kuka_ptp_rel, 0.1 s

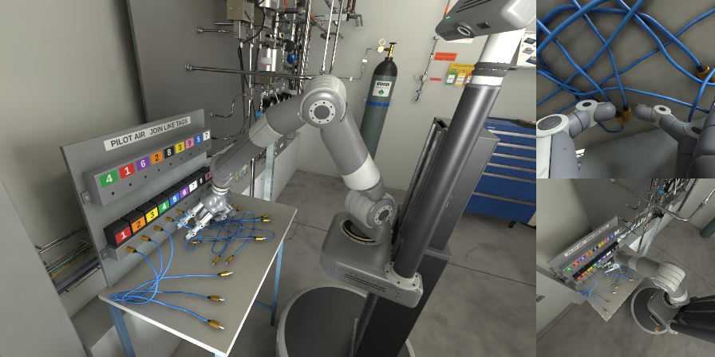R joints -47 30 -39 114 -144 -33 110, 608 117 747, 28 -3 -96, 33 94 7, 24, tips 0 -26 158, 30 125 157, 0 22 160, -30 126 156. Torso joints 562. Camera 97 750 1353, 36 -82 -45, -90 -43 6

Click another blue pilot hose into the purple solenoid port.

PTP_REL {A1 -0.14, A2 0.34, A3 -0.17, A4 0.11, A5 0.72, A6 0.24, A7 -0.69}
GRIP(17.1)
SET_thumb({thumb_x 0.0, thumb_y 1.2, thumb_z 0.1})
SET_middle({middle_x 0.0, middle_y -1.5, middle_z 0.0})
